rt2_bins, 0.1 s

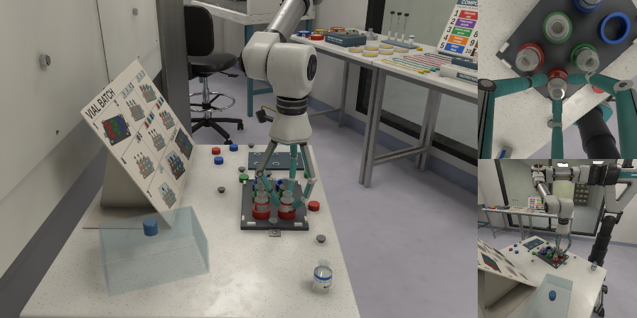R 377 -314 50, 0 0 -100, -100 8 0, 30, tips 0 -22 199, 19 11 199, -18 10 199. Base. Camera 709 395 536, -27 -85 -45, -95 31 -1

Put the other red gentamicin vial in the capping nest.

0 128 131 140 128 128 128 199 128 128 128 128 128 128 128 128 128 128 128 128
